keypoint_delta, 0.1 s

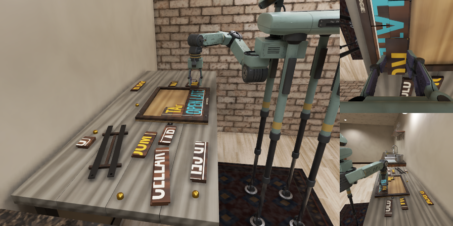R 140 400 1277, 1 100 0, -98 1 22, 48. Base. Camera 479, -2 42 91, 100 4 0

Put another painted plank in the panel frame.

R470500450488501501507500495 B500500500
